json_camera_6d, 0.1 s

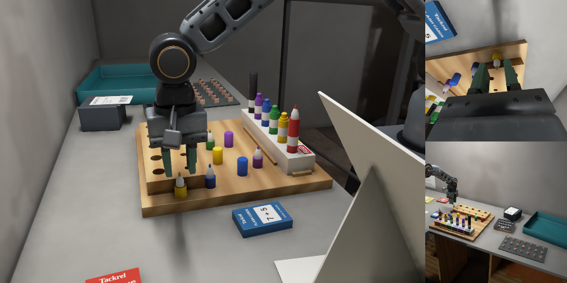R -59 41 611, 2 91 42, -97 11 -20, 30. Base. Camera 386, -2 -91 -42
{"arm": {"position": [-0.059, 0.041, 0.611], "rotation": [0.228, 0.402, -0.887, -0.973, 0.114, -0.199], "gripper": 0.030}, "base": [0.000, 0.000, 0.000]}

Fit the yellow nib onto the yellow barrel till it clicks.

{"arm": {"position": [-0.057, 0.058, 0.619], "rotation": [0.228, 0.402, -0.887, -0.973, 0.115, -0.198], "gripper": 0.030}, "base": [0.000, 0.000, 0.000]}
